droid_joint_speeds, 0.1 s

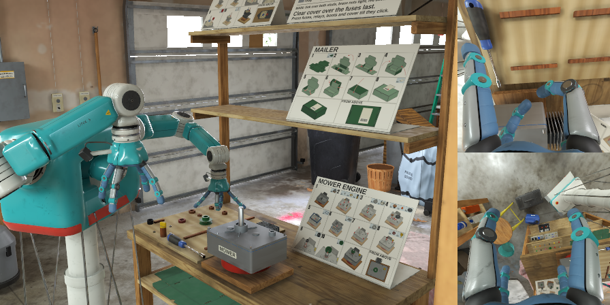R joints 73 75 -39 111 107 -113 -33, 387 -325 444, 0 1 -100, 0 100 1, 126, tips 0 -73 123, 72 0 123, 0 72 123, -72 0 123. L joints 23 86 -42 122 77 -75 -38, 322 423 160, 0 0 -100, -16 99 0, 16, tips 0 15 111, 94 0 110, 0 -15 111, -95 0 110. Torso joints 638. Base. Camera 906 -1187 751, -31 93 -21, 95 32 -2

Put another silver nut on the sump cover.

[0.00, 0.01, 0.01, 0.02, 0.01, 0.00, 0.01, 0.00, 0.000, 0.000, 0.000, 0.000, 0.000, 0.000, 0.000, 0.000, 0.000, 0.000, 0.000, 0.000, -0.58, 0.64, -0.09, 0.34, -0.07, 0.79, -1.51, 0.87, 0.000, 0.000, 0.000, 0.000, 0.000, 0.000, 0.000, 0.000, 0.000, 0.000, 0.000, 0.000, 0.000, 0.000, 0.000, 0.00]
